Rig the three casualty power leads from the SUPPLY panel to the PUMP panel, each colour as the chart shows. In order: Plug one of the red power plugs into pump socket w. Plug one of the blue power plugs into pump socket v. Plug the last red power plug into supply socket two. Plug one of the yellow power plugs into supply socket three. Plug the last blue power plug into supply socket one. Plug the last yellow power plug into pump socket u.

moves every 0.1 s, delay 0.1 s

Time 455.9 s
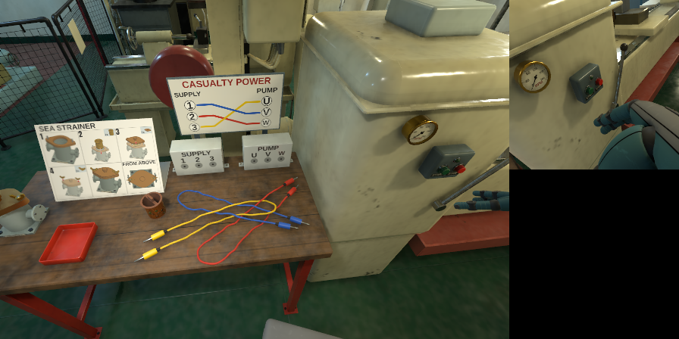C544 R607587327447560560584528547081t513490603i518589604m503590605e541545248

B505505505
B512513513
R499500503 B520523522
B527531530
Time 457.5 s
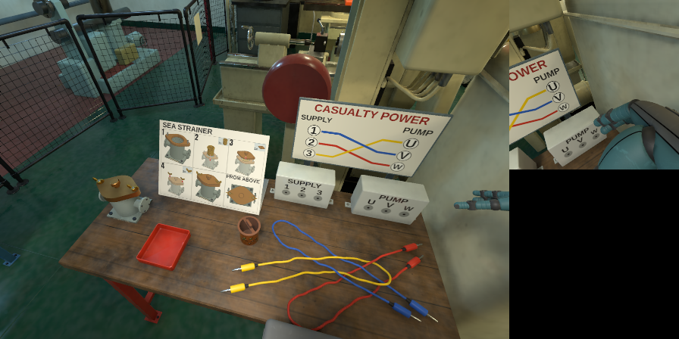C544 R607587327447560560584528547081t513490603i518589604m503590605e542544247

hold
B500500500
R501503501499500499500
R503512503495498497500
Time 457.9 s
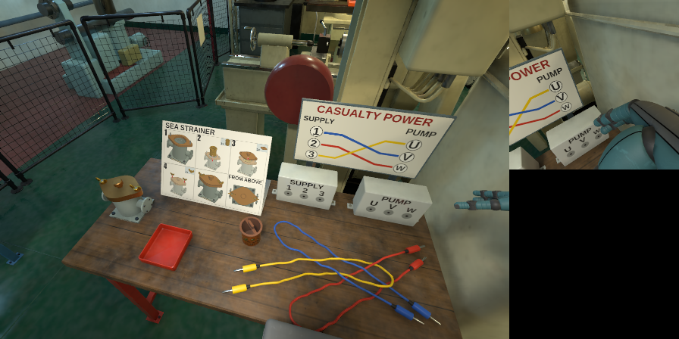C544 R607587327447560560584528547081t513490603i518589604m503590605e541545248

R509528503489495493500
R515547502482490487500
R519565502475484482500
R522580499471477478500
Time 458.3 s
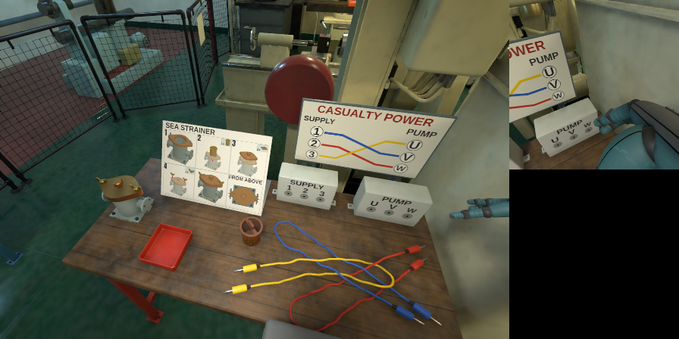C544 R610600327450575544583526550081t513490603i518589604m503590605e547544252

R524589497469469476500
R523593497470460475500e555509529
R521592500475453475500e562515522
R519587506482446475500e569522511
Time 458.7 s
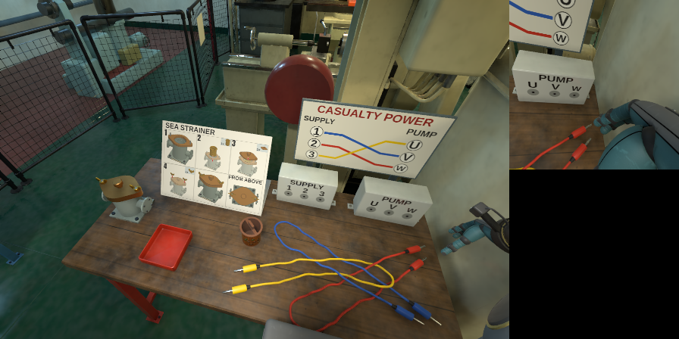C544 R618630324465594498566526571081t513490603i518589604m503590605e563546262

R515577517491442476500e571528502
R511559528501444476500e566532493
R509541538509448476500e559535486
R509523544516454476500e551536480
